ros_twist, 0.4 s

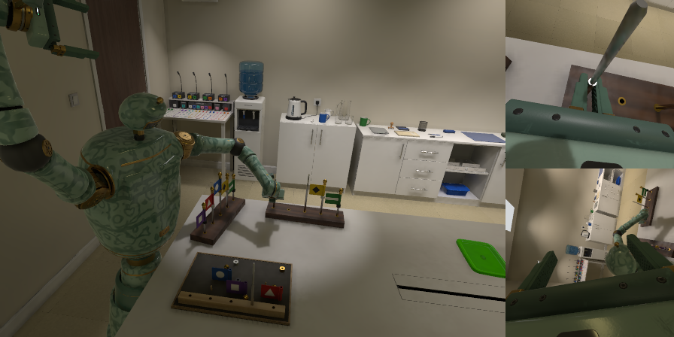R 207 -246 894, 25 95 -21, 46 -31 -84, 110. L 406 580 97, -18 74 -64, 97 24 1, 9. Base. Camera 901 -795 901, -38 83 -40, 90 43 3

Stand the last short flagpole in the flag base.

right_twist: {linear: {x: 0.000, y: 0.000, z: 0.000}, angular: {x: 0.00, y: 0.00, z: 0.00}}
right_gripper: {position: 0.110}
left_twist: {linear: {x: -0.009, y: 0.004, z: -0.018}, angular: {x: 0.00, y: 0.00, z: 0.00}}
left_gripper: {position: 0.000}
cmd_vel: {linear: {x: 0.000, y: 0.000}, angular: {z: 0.000}}
